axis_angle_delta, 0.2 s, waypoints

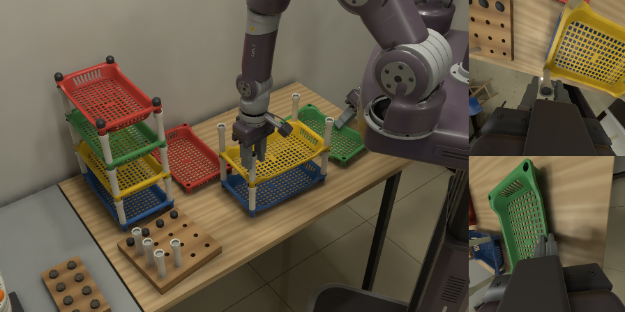R 236 -388 25, 52 27 -81, -37 -78 -50, 5. L 378 85 211, 1 0 -100, -46 -89 0, 34. Base. Camera 67 1008 1037, 28 -71 -64, -94 -35 -2

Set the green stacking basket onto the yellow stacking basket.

right position: 0.0 0.0 0.0; rotation: -0.73 -0.63 -0.27 0.2; gripper: 0.0
left position: 0.0 0.0 1.8; rotation: -0.61 -0.80 0.00 0.2
base: 0.0 0.0 0.0
